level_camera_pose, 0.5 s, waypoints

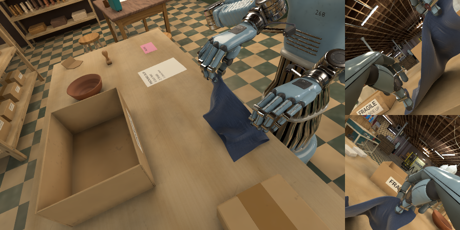R 74 331 448, -27 95 -15, -82 -31 -48, 1, tips 17 79 126, 24 99 127, 6 94 127, -11 91 122, -28 95 106. L 186 424 328, -42 86 -27, 73 50 46, 46, tips 16 -58 128, 25 -120 128, 6 -121 127, -12 -121 122, -27 -124 106. Camera 481, -13 72 68, 98 18 0
R518583362473595485418469452001t500500500i500500500m500500500r500500500l500500500 L546606332458586473573550546046t500500500i500500500m500500500r500500500l500500500

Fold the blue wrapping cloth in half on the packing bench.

R519583362473595485418469452000t500506498i500497499m500496499 Lt500499500
